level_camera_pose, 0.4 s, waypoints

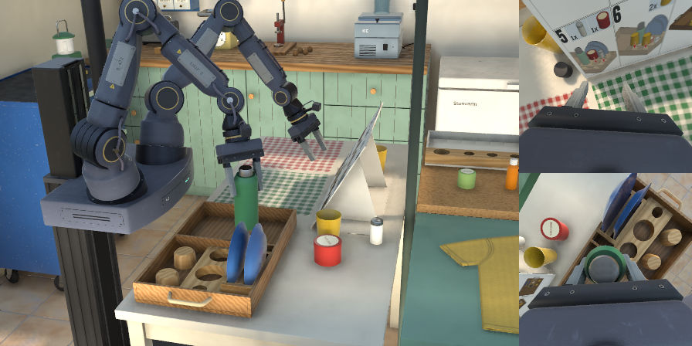R -59 643 1446, 13 94 -33, -91 -1 -41, 61. L 166 741 1948, 47 87 -13, -59 19 -79, 64. Base. Camera 844, -2 38 92, 100 4 0
R485661612513594467409499459061 L541685737547587487441519421064 B500500500

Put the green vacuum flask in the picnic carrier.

R470667601503591460400500491051 L559692758545588487465505407064
